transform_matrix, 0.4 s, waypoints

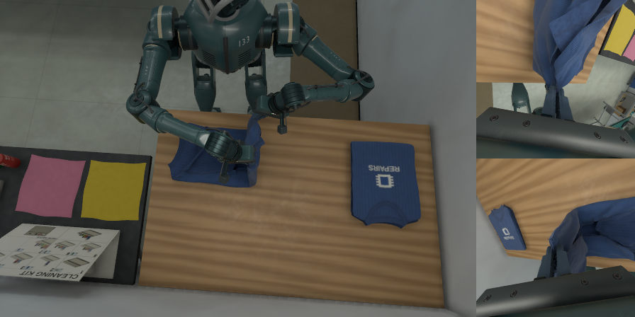R 516 72 1072, 5 44 -90, -8 -90 -44, 7. L 347 105 1052, -4 -45 -89, -7 -89 45, 4. Base. Camera 717 38 2018, -22 -1 -98, 2 100 -1
right matrix: 0.996 -0.078 0.046 0.516 -0.090 -0.895 0.436 0.072 0.007 -0.438 -0.899 1.072; gripper: 0.007
left matrix: 0.997 -0.074 -0.038 0.347 -0.083 -0.890 -0.447 0.105 0.000 0.449 -0.894 1.052; gripper: 0.004
base: 0.000 0.000 0.000

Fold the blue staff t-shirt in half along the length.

right matrix: 0.996 -0.079 0.047 0.520 -0.091 -0.894 0.438 0.099 0.007 -0.440 -0.898 1.072
left matrix: 0.996 -0.077 -0.033 0.349 -0.084 -0.891 -0.447 0.133 0.005 0.448 -0.894 1.051; gripper: 0.000
base: -0.003 -0.026 -0.001
